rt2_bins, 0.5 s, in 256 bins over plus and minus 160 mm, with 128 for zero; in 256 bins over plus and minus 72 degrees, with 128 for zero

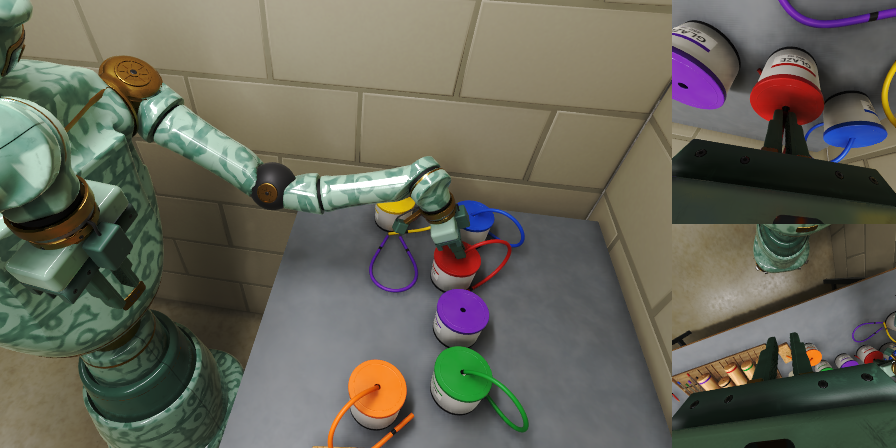R 344 -116 398, 0 9 -100, -10 99 9, 18. L 707 358 102, 47 11 -88, -26 97 -1, 6. Camera 677 -288 805, -25 64 -73, 93 37 0

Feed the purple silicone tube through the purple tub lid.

0 128 128 128 128 128 128 213 127 128 131 128 128 128 201
